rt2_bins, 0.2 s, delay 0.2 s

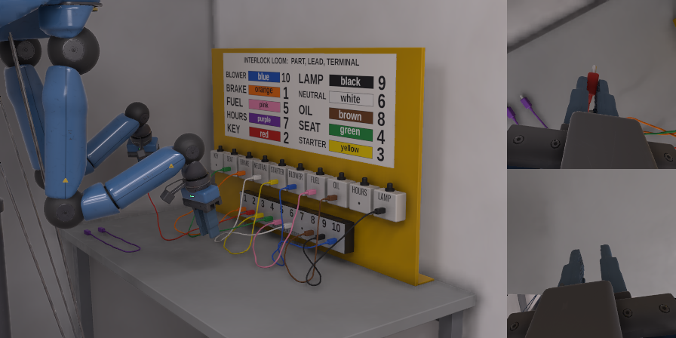R 376 -290 133, 25 5 -97, 17 -99 0, 24. L 485 297 187, 28 36 -89, 79 -61 -1, 13. Base. Camera -450 -1723 596, 55 82 -18, 83 -56 -2

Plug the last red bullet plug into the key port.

0 128 128 128 128 128 128 190 165 117 130 130 127 70 255 128 128 128
